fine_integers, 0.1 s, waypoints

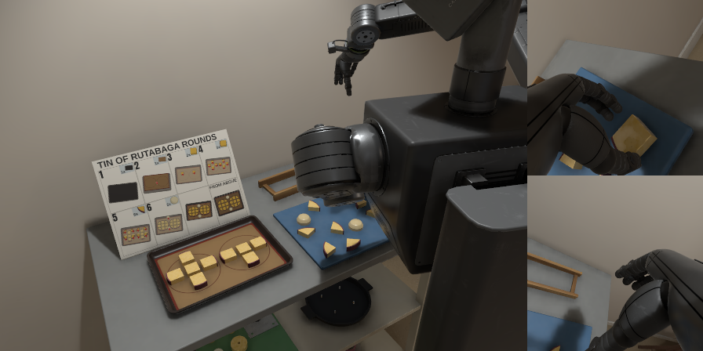R 568 20 430, 0 0 -100, 100 0 0, 81, tips 13 -10 103, 18 89 104, 3 90 105, -11 90 102, -24 88 86. L 473 -182 49, 0 0 -100, -100 5 0, 47, tips 13 -9 105, 20 -69 105, 5 -69 106, -8 -34 55, -18 -33 50. Base. Camera -439 359 781, 85 -9 -51, -14 -99 -6
56787,1961,42975,-22211,-22200,26,8060,1255,-1036,10329,1774,8900,10427,331,8963,10528,-1054,8991,10218,-2366,8785,8576,47317,-18223,4870,-21700,22713,28,4707,1263,-945,10473,1993,-6936,10540,505,-6888,10567,-821,-3373,5548,-1795,-3284,4984,0,0,0

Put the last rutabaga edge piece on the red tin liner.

56791,1957,42971,-22218,-22216,23,8060,1252,-1034,10329,1776,8898,10428,330,8961,10528,-1056,8989,10218,-2367,8783,8577,47283,-18136,2739,-21701,22761,89,4777,1272,-878,10473,1991,-6980,10539,504,-6920,10568,-823,-3381,5500,-1765,-3290,4915,26,43,8
